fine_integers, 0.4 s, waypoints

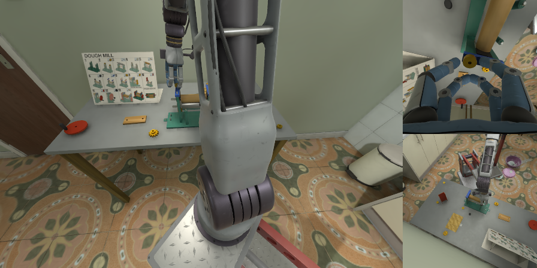R 754 -248 191, 9 15 -98, -87 50 0, 34, tips 19 -25 146, 18 25 146, -18 4 145, -18 -4 145. Base. Head -51 47. Camera 291 128 480, 43 -53 -73, -78 -62 0
75383,-24825,19131,-14943,25848,1270,3384,1864,-2485,14628,1842,2499,14624,-1842,446,14487,-1842,-448,14457,0,0,0,-8976,8175

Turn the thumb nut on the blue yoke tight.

74307,-24629,19164,-22607,19979,1931,3403,1872,-2548,14620,1842,2488,14630,-1842,-3647,11163,-1842,3633,11243,3,0,4,-8947,8174
